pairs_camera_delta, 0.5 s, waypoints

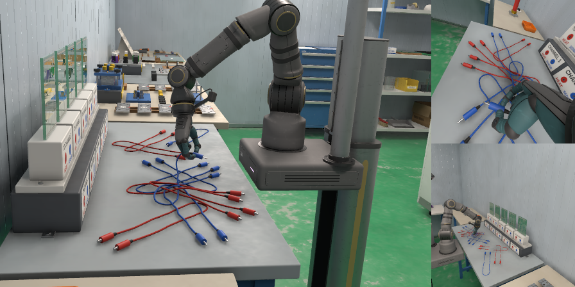R -56 36 1314, 36 84 40, -40 53 -75, 3, tips 15 27 91, 16 48 92, 5 38 53. Base. Camera 439, 5 -96 -26

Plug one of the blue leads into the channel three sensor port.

position x=-63 y=-23 z=+25 rotation rx=+4.8 ry=+43.3 rz=+11.5 grip=-3 thumb thumb_x=+1 thumb_y=+8 thumb_z=-4 index index_x=+1 index_y=-8 index_z=-5 middle middle_x=+0 middle_y=+0 middle_z=+0 | base forward=+0 left=+0 turn_left=+0.0
